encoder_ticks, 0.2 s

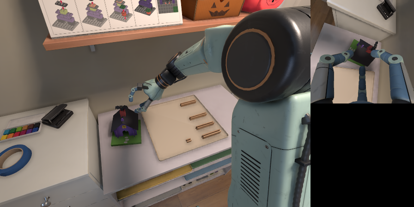R joints 7 14 104 52 59 -24, 491 111 269, 17 65 -74, 97 -24 2, 49, tips 0 -33 146, 28 16 147, -28 16 147. Torso joints 258. Base. Camera 50 183 710, 67 -24 -70, -34 -94 0
2124,2211,3231,2645,2721,1777,49,0,-33,146,28,16,147,-28,16,147,258,0,0,2048

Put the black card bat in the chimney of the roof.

done
